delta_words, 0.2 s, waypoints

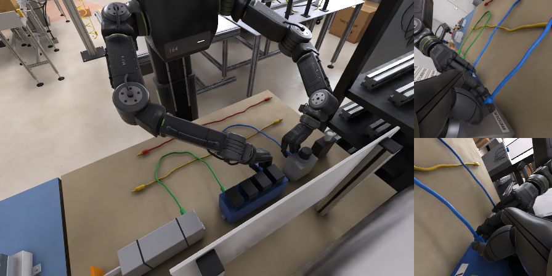R 158 611 368, 22 95 -24, 79 -3 62, 6, tips 17 32 103, 23 50 107, 6 51 106, -8 35 48, -18 35 43. L 277 610 432, 8 94 -32, 94 5 35, 7, tips 18 -31 103, 22 -51 106, 6 -50 105, -8 -35 47, -18 -35 43. Base. Camera 1505, -3 77 64, 100 4 0

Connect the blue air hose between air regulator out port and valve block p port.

R right 1 near 3 cw 1 close 6t502538474i492473486m497475485r500501500l501499501 L right 2 down 1 ccw 1 close 7t501463475i494525487m498521487r500500500l500501501 B500500500
